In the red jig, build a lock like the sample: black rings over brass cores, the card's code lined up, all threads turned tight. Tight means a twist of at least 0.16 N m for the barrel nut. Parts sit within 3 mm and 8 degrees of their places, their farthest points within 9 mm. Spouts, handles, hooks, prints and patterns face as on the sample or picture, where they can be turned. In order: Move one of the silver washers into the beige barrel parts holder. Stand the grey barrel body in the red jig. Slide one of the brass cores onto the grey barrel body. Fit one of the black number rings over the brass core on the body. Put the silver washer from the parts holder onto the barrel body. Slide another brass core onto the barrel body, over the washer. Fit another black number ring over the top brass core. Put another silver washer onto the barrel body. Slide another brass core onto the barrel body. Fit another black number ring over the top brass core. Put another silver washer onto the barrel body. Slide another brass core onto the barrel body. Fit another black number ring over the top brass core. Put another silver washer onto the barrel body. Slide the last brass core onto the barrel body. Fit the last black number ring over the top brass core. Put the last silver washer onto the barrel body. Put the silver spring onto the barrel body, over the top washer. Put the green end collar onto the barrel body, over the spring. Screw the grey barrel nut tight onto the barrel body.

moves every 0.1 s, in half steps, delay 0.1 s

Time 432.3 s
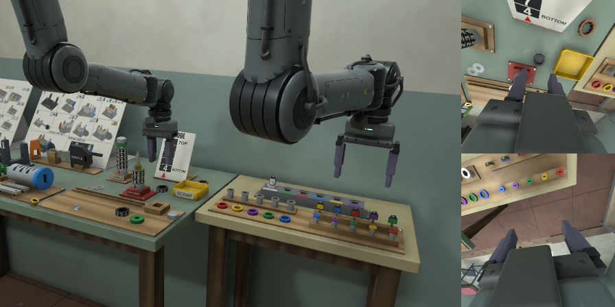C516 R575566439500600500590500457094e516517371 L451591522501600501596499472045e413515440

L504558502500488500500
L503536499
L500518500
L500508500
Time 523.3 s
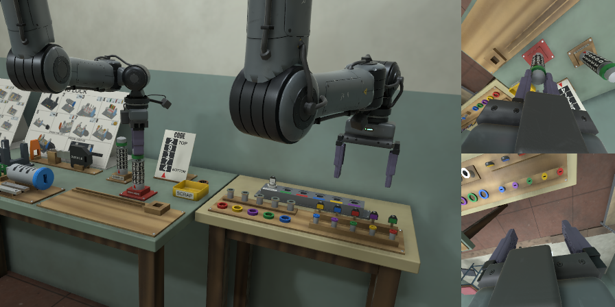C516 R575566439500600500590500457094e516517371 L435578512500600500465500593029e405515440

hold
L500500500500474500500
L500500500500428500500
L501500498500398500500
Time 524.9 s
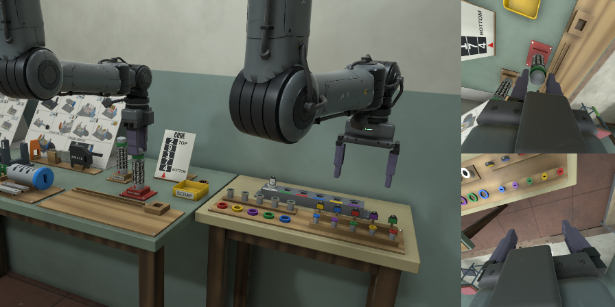C516 R575566439500600500590500457094e516517371 L435578512500600500484500401039e406517427

L499500502499390502500
L500500500500390500500
L502500501500390500500
L499500497500390500500
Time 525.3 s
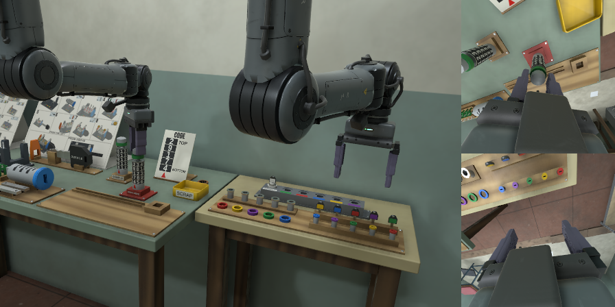C516 R575566439500600500590500457094e516517371 L435578512500600500564500423039e405517427

L500500500500390500500e507498517
L500500500500390500500
L502500501500390500500
L500500500500416500462
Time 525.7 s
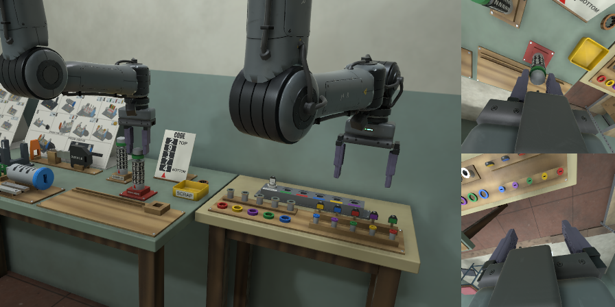C516 R575566439500600500590500457094e516517371 L435578512500600500600500498039e407517430

L498500499500460500500
hold
hold
hold
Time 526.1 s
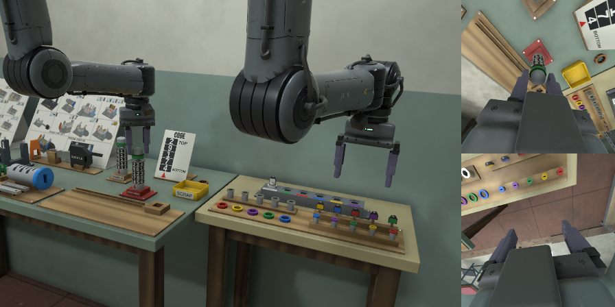C516 R575566439500600500590500457094e516517371 L435578512500600501593500537033e408516431

hold
L500500500500528500500
L500500500500574500500
L500500500500606500500
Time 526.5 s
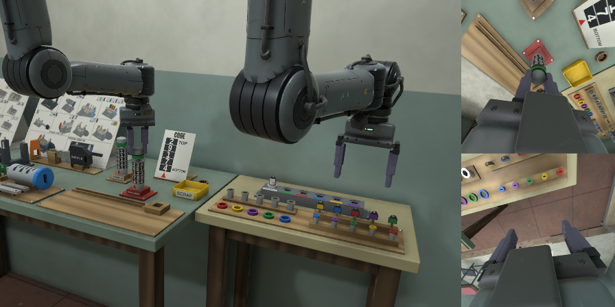C516 R575566439500600500590500457094e516517371 L435578512500600500596500528029e408516431

L500500500500614500500
L500500500500614500500
L500500500500614500500
L500500500500616500500
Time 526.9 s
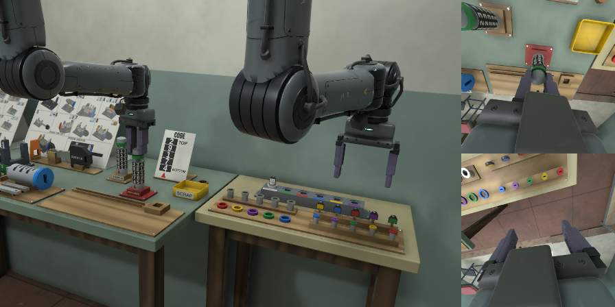C516 R575566439500600500590500457094e516517371 L435578512500600500585500447029e406517428

L502500501500616500500
L502500501500614500500
L500500500500614500500
L500500500500614500500
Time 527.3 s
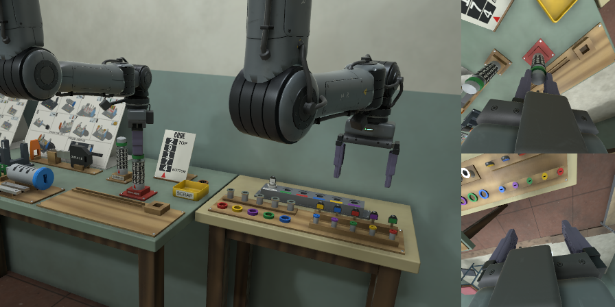C516 R575566439500600500590500457094e516517371 L435578512500600500512500401029e405517427

L500500500500614500500
L500500500500616500500
L500500500500614500500
L500500500500614500500
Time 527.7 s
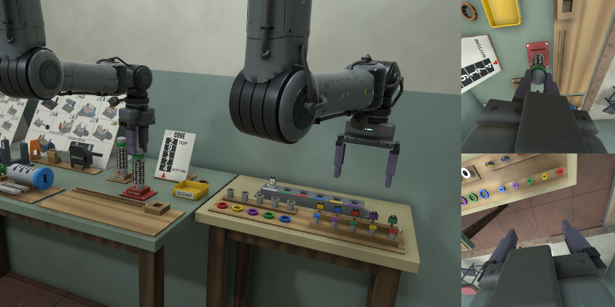C516 R575566439500600500590500457094e516517371 L435578512500600500430500429029e406517428

L500500500500614500500e501498512
L500500500500614500500
L501500498500616500500
L500500500500616500500
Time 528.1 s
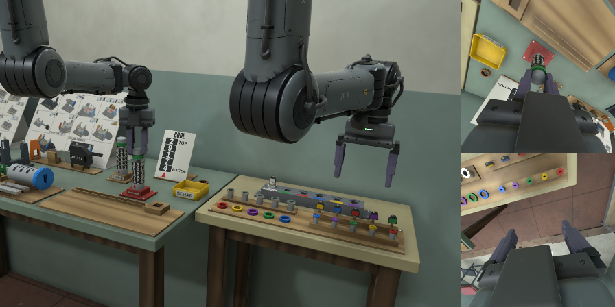C516 R575566439500600500590500457094e516517371 L435579512500600500400500509029e406516432

L500500500500614500500
L500500500500588500500
L500500500500544500500
hold
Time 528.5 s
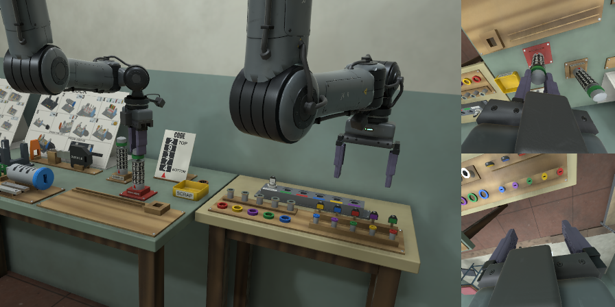C516 R575566439500600500590500457094e516517371 L435579512500600501436500577029e405515438

L500500500
hold
L500500500499502502522
hold
L500500500500502500500
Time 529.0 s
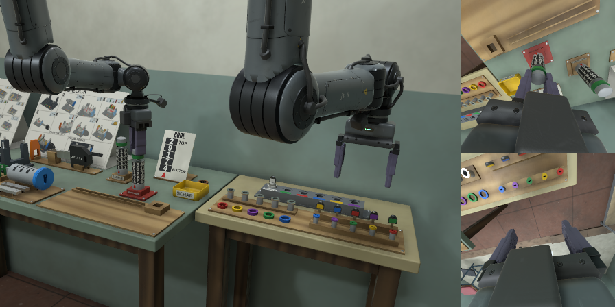C516 R575566439500600500590500457094e516517371 L435579512500600500440500580029e405515438

hold
hold
hold
hold
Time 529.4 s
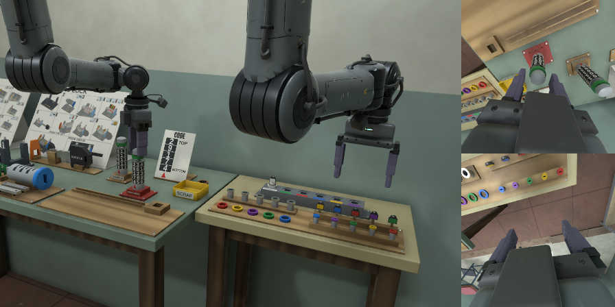C516 R575566439500600500590500457094e516517371 L435579512500600500441500581051e405515438

hold
L500486500500500500510
L500470500500496500500
L499466493500478500500
L496470482500458500500
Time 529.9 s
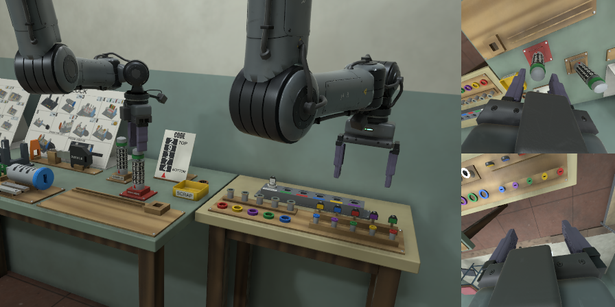C516 R575566439500600500590500457094e516517371 L435574512500600500438500579051e410515437

L490478472500438500500
L486484466500422500500
L486490461500416500500
L487494460499416502500
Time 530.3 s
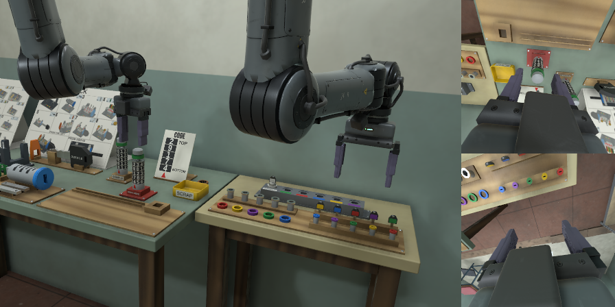C516 R575566439500600500590500457094e516517371 L433570505500600500408500538061e417516427

L486496461499418502500e479502444
L485496463500420500500
L487498464500430500500
L490500466500444500500
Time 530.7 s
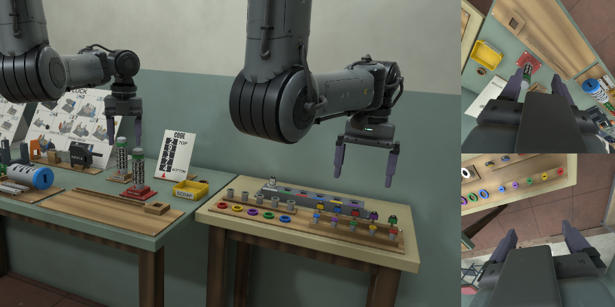C516 R575566439500600500590500457094e516517371 L430569497500600500403500476061e414516414

L490500470500468500500
L491500478500488500500
L495500488500496500500
hold
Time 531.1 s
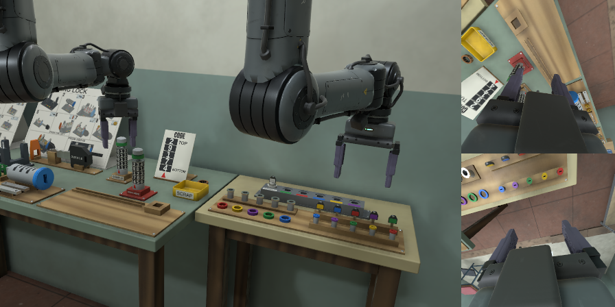C516 R575566439500600500590500457094e516517371 L428569491500600500410500456061e411515407

hold
hold
hold
hold
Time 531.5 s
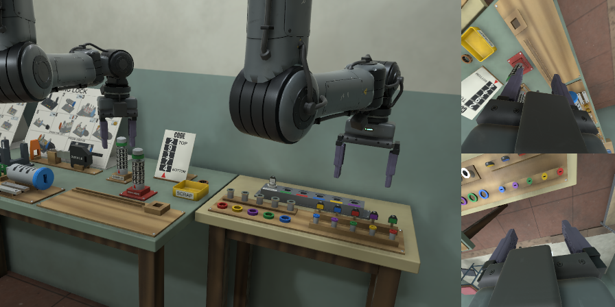C516 R575566439500600500590500457094e516517371 L428569491500600500410500456061e411515406

hold
hold
hold
hold
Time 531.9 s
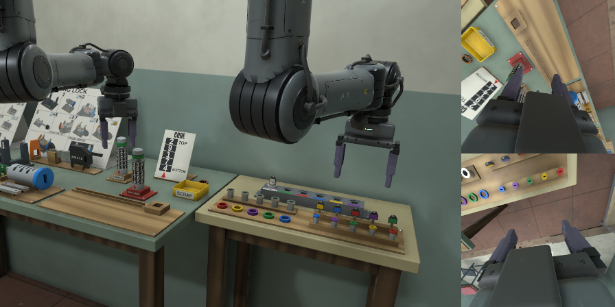C516 R575566439500600500590500457094e516517371 L428569491500600500410500456061e411515406

done
